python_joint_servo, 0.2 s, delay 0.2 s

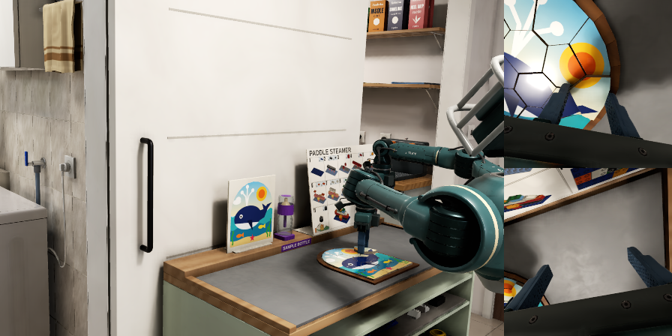R joints 104 29 -106 43 -76 92 13, 623 -314 130, 1 -1 -100, 0 -100 1, 110. L joints 97 -13 -107 49 -73 81 86, 517 -101 34, 0 0 -100, 45 -89 0, 52. Torso joints 299. Base. Camera -465 1180 520, 76 -63 -15, -63 -78 4
right.servo_j([1.820, 0.499, -1.853, 0.750, -1.318, 1.613, 0.224])
right.gripper.move(0.110)
left.servo_j([1.690, -0.219, -1.864, 0.848, -1.266, 1.416, 1.496])
left.gripper.move(0.052)
torso.move(0.299)
base.move(0.000, 0.000, 0.000)

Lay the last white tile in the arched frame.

left.servo_j([1.689, -0.217, -1.868, 0.854, -1.270, 1.411, 1.506])
left.gripper.move(0.048)
